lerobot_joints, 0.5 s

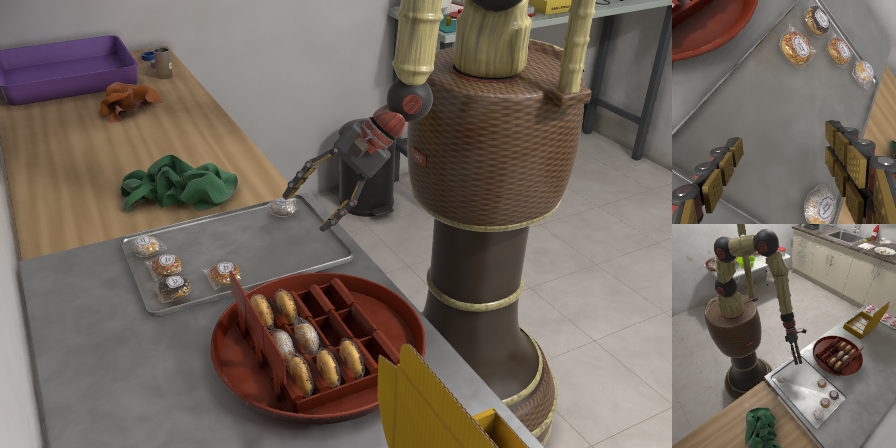R joints -32 15 50 105 57 -37 108, 542 160 97, 65 -18 -74, 49 -64 59, 80. Torso joints 342. Base. Camera 980 1226 778, -36 -77 -53, -91 43 -1
{"j1.pos": -32.3, "j2.pos": 15.0, "j3.pos": 50.3, "j4.pos": 105.2, "j5.pos": 56.8, "j6.pos": -36.6, "j7.pos": 107.6, "grip.pos": 60, "t1.pos": 342.0, "forward.pos": 0.0, "left.pos": 0.0, "turn_left.pos": 0.0}

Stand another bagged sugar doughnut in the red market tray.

{"j1.pos": -24.4, "j2.pos": 9.5, "j3.pos": 61.1, "j4.pos": 101.1, "j5.pos": 66.0, "j6.pos": -39.2, "j7.pos": 147.1, "grip.pos": 60, "t1.pos": 342.0, "forward.pos": 0.0, "left.pos": 0.0, "turn_left.pos": 0.0}
